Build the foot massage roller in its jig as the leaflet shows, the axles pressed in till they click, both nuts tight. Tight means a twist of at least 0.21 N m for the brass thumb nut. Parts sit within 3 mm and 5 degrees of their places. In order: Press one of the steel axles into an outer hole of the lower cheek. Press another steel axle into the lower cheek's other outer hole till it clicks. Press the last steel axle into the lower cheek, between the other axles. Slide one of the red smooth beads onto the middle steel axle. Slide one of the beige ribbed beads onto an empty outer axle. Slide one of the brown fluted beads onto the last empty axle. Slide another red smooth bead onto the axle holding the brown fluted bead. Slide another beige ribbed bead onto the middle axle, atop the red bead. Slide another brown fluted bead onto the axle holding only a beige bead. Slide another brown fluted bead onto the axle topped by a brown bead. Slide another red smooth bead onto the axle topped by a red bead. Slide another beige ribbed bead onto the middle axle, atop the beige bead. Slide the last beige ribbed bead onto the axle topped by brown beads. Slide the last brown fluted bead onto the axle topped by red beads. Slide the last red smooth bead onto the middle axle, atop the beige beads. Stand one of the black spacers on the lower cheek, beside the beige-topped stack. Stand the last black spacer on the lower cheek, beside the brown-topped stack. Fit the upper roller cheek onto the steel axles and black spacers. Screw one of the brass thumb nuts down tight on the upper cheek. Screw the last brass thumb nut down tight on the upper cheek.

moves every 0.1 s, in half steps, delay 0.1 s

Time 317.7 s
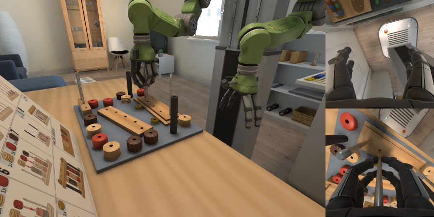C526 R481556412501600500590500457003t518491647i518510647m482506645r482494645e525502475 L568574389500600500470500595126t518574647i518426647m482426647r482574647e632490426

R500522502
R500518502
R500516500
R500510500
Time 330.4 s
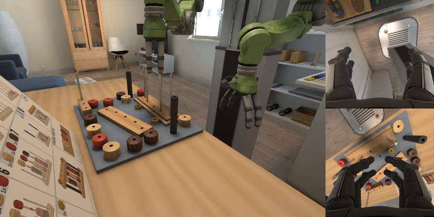C526 R492531394499600499508499400023t518480647i518520646m482518646r482482646e520497460 L568574389500600500470500595126t518574647i518426647m482426647r482574647e632490426

R420478513500484498500
R400498517500480500500
R392506517500476500500
R392510517500476500500
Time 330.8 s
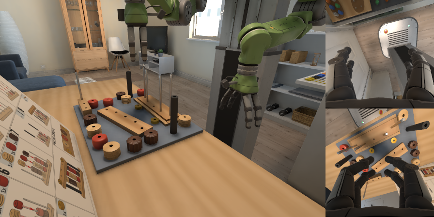C526 R473525397500600500522500402024t518480646i518520646m482519647r482481647e511489456 L568574389500600500470500595126t518574647i518426647m482426647r482574647e632490426

R392508519500478502500
R392508519500478504500
R394508519500478504500
R394508519498476502500
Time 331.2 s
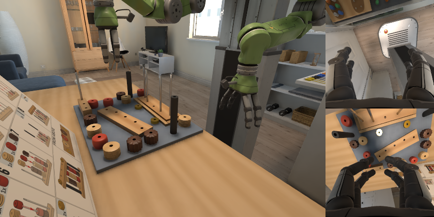C526 R452527400501600500537500407024t518480646i518520646m482519647r482481647e502487453 L568574389500600500470500595126t518574647i518426647m482426647r482574647e632490426

R392508517498476502500
R394508517498478502500
R404508517500480504500
R418508515500482504500
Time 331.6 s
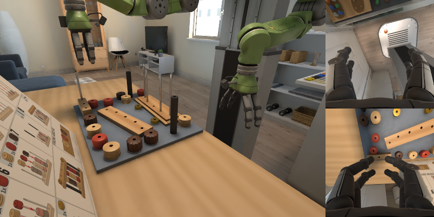C526 R429529404502600500553499415024t518480646i518520646m482519647r482481647e487483449 L568574389500600500470500595126t518574647i518426647m482426647r482574647e632490426

R440512509498486504500
R464516506498492502500
R484510504
hold
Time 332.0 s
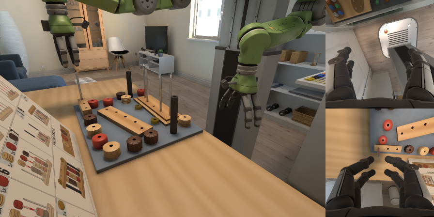C526 R414532406501600500561499421024t518480646i518520646m482519647r482481647e478480448 L568574389500600500470500595126t518574647i518426647m482426647r482574647e632490426

hold
hold
R502500500
hold
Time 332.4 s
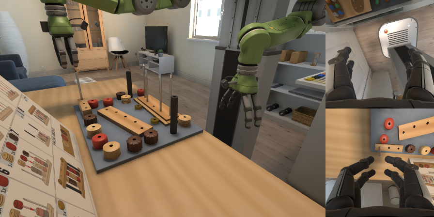C526 R414532406501600500561500421024t518480646i518520646m482519647r482481647e478480448 L568574389500600500470500595126t518574647i518426647m482426647r482574647e632490426

hold
hold
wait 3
R502496502
hold
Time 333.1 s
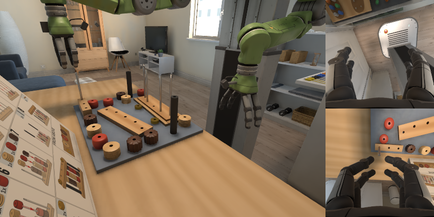C526 R414532406500600500561500421024t518480646i518520646m482519647r482481647e478480448 L568574389500600500470500595126t518574647i518426647m482426647r482574647e632490426

hold
hold
R502520502t500504500i500496500m500497500r500503500
R502546502t500503499i500496499m500495498r500505498
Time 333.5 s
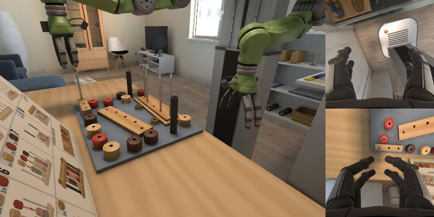C526 R414532406500600500561500421023t518480646i518520646m482519647r482481647e478480448 L568574389500600500470500595126t518574647i518426647m482426647r482574647e632490426

R500572502t500501500i500499500m500498500r500502500
R500590502t500501500i500499500m500499500r500501500
R502596502t500504499i500495499m500495499r500505499
R502588502t500499500i500500501m500500501r500500501
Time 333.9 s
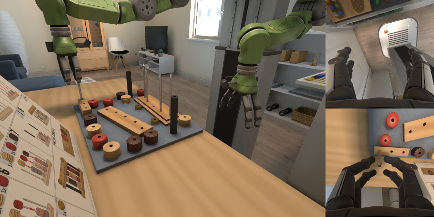C526 R414550406501600501561500421017t518483646i518517646m482516646r482484646e478485448 L568574389500600500470500595126t518574647i518426647m482426647r482574647e632490426

R502562502t500503499i500496499m500495499r500505499
R502538502t500500501i500501501m500502501r500498501
R502526500t500502500i500496499m500497499r500503499
R502518500t500499501i500501501m500503501r500497501
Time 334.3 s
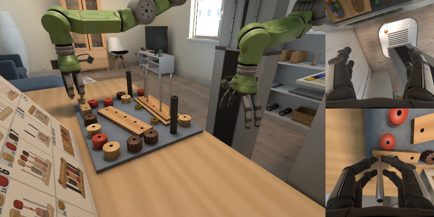C526 R414563406501600500561500421013t518485646i518514646m482513646r482487646e477489448 L568574389500600500470500595126t518574647i518426647m482426647r482574647e632490426

R502508500
Ri500502501
Rr500499500
hold
Rt500503500i500497500m500497500r500503500
R502504504t500505500i500495500m500495500r500505500
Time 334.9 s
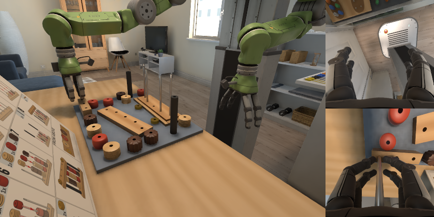C526 R414564406500600500561500421013t518485647i518514647m482515647r482485647e477489447 L568574389500600500470500595126t518574647i518426647m482426647r482574647e632490426

Rt500505500i500494500m500494500r500505500
Rt500505500i500494500m500494500r500505500
Rt500503500i500499500m500494500r500505500
Rt500500499m500494500r500505500
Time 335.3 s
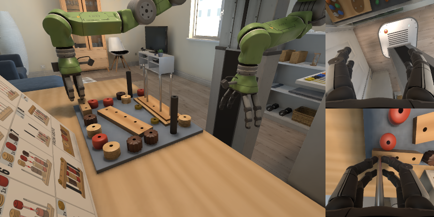C526 R414564406500600500561500421005t518490647i518511648m482509647r482490647e477489448 L568574389500600500470500595126t518574647i518426647m482426647r482574647e632490426

Rt500503499i500495498m500498499r500502499
Rt500506498i500489496m500494497r500506497
Rt500510496i500485494m500489494r500511494
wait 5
R502476502
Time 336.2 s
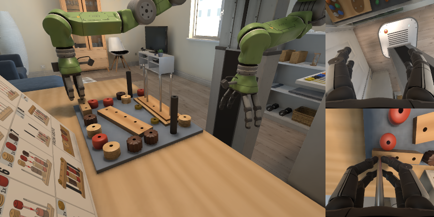C526 R414564406500600500561500421003t518491647i518510647m482505646r482494646e477489448 L568574389500600500470500595126t518574647i518426647m482426647r482574647e632490426

R504446502
R504420502
R510414502500498500500
R532430498500496500500
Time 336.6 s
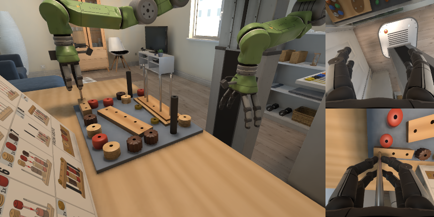C526 R414552406500600500561500421003t518491647i518510647m482505646r482494646e479488449 L568574389500600500470500595126t518574647i518426647m482426647r482574647e632490426

R558456497500496500500
R580480495502494500500
R594494493502490498500
R600502493502490498500
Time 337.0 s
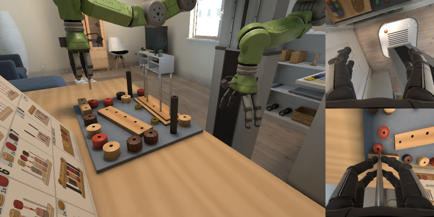C526 R428544406499600500565500424003t518491647i518510647m482505646r482494646e488491451 L568574389500600500470500595126t518574647i518426647m482426647r482574647e632490426

R602504493500490498500
R602504493500490498500
R602502495502490498500
R602502495502490498500
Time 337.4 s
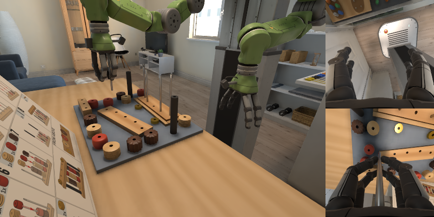C526 R450544404499600499570500429003t518491647i518510647m482505646r482494646e503497456 L568574389500600500470500595126t518574647i518426647m482426647r482574647e632490426

R600504493500492498500e554506529 Le500502500
R600504493500492498500
R598504495500490498500
R588504495500492498500
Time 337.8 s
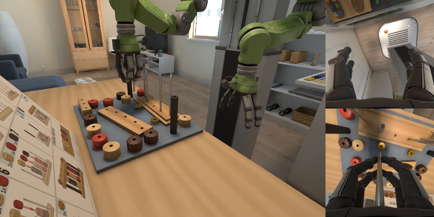C526 R471545403499600500575501434003t518491647i518510647m482505646r482494646e515499463 L568574389500600500470500595126t518574647i518426647m482426647r482574647e632490426

R574504495500494498500
R556502497500494498500
R538500499
R520500500
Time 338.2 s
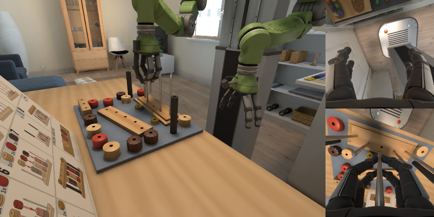C526 R487546402499600500578501437003t518491647i518510647m482505646r482494646e522501468 L568574389500600500470500595126t518574647i518426647m482426647r482574647e632490426

R506500500500498498500
hold
hold
hold
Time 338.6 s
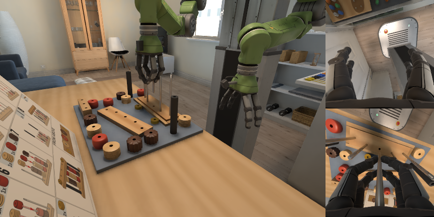C526 R488546402500600500578500438003t518491647i518510647m482505646r482494646e522501469 L568574389500600500470500595126t518574647i518426647m482426647r482574647e632490426

hold
hold
R498500500
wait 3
R500522500
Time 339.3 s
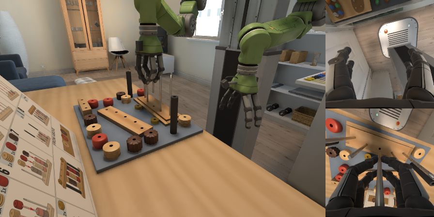C526 R487546402500600500578500438003t518491647i518510647m482505646r482494646e522501468 L568574389500600500470500595126t518574647i518426647m482426647r482574647e632490426

R500546500
R500552500
R500548502
R500534502
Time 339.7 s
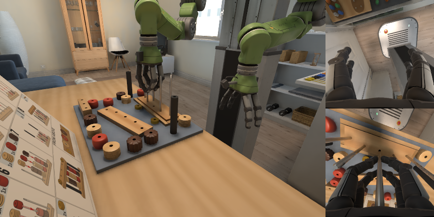C526 R488556401500600500579500438003t518491647i518510647m482505646r482494646e523505469 L568574389500600500470500595126t518574647i518426647m482426647r482574647e632490426

R500522502
R500516500
R500516502
hold
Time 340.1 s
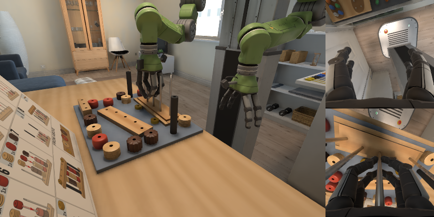C526 R487561402500600500578500438003t518491647i518510647m482505646r482494646e523507470 L568574389500600500470500595126t518574647i518426647m482426647r482574647e632490426

R500502502
R500500500
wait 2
R500504502
R498510502
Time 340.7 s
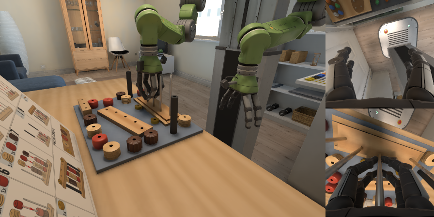C526 R487561402500600500578500438003t518491647i518510647m482505646r482494646e523507470 L568574389500600500470500595126t518574647i518426647m482426647r482574647e632490426

R498514500
R500514500
R500514502
hold
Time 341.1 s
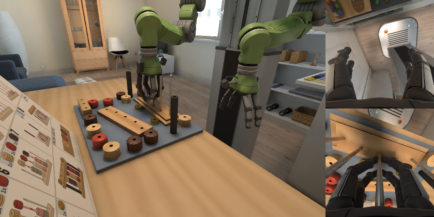C526 R487563401500600499578500438003t519491647i518509647m482505646r482494646e523507469 L568574389500600500470500595126t518574647i518426647m482426647r482574647e632490426

hold
R500506502t500507498i500490496m500493497r500507497
R500500502t500502499i500496499m500497499r500502499
R500494502t500499500i500501500m500501500r500499500
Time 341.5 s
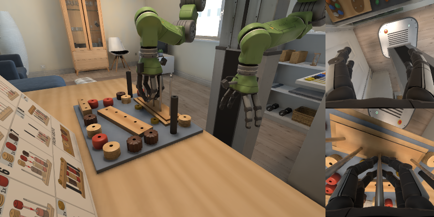C526 R487563401500600500579500438003t519490647i518510647m482505646r482494646e523507469 L568574389500600500470500595126t518574647i518426647m482426647r482574647e632490426

R500484502i500501500m500501500r500499500
R500456500t500498500i500501500m500502500r500499500
R500428500t500498500i500502500m500502500r500498500
R500406502t500495500i500505499m500507500r500494500
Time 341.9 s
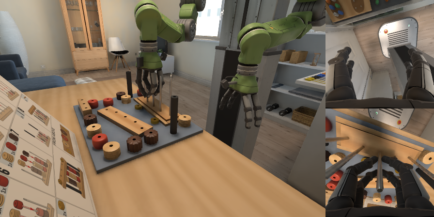C526 R487556402500600499578500438008t519488647i518512648m482507646r482492646e523506470 L568574389500600500470500595126t518574647i518426647m482426647r482574647e632490426

R500398502t500490499i500510499m500513500r500488500
R500406502t500486499i500514499m500517500r500484500
R498422504t500487500i500514500m500517501r500484501
R494442512m500511500
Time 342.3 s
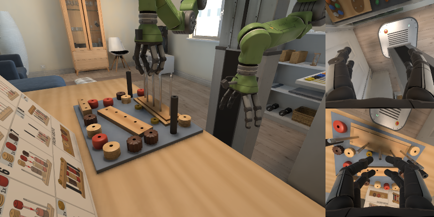C526 R487536402499600499578500438032t519476646i518523647m482522646r482478646e522498468 L568574389500600500470500595126t518574647i518426647m482426647r482574647e632490426

R492462524r500494500
R483474552
R473478580e521460550 Le500502500
R469480596e527464552 Le500504500
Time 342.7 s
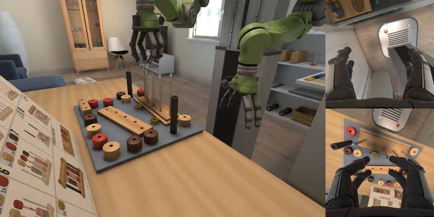C526 R484527410500600499579500438044t519470647i518530647m482529646r482470646e523492471 L568574389500600500470500595126t518574647i518426647m482426647r482574647e632490426

R467480600502498500500e527486542
R467480598e526494532 Le502504500
R469480592e526490524 Le502492496
R473484578e522492516
